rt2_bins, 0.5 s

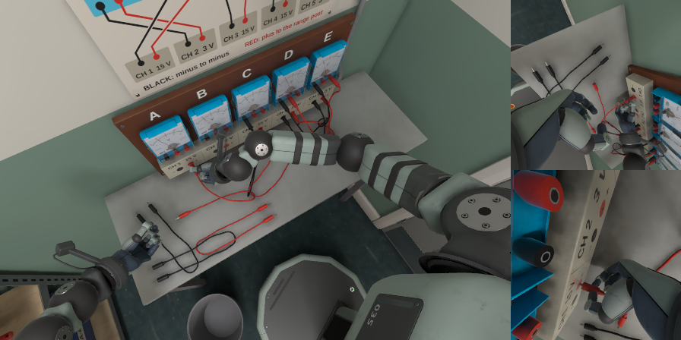R 617 -99 57, 84 47 -27, -16 -26 -95, 1, tips 12 29 90, 15 47 92, 5 38 52, -8 36 47. L 552 65 167, 6 -100 -6, -5 -6 100, 12, tips 14 -22 90, 15 -56 92, 5 -37 62, -8 -33 55. Base. Camera 301 22 762, 23 -30 -93, -81 -58 -1

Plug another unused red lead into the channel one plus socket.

0 134 123 128 115 134 128 255 128 128 128 128 128 128 128 128 128 128 128 128 128 129 128 128 128 128 219 128 128 128 128 128 128 128 128 128 128 128 128 128 128 128
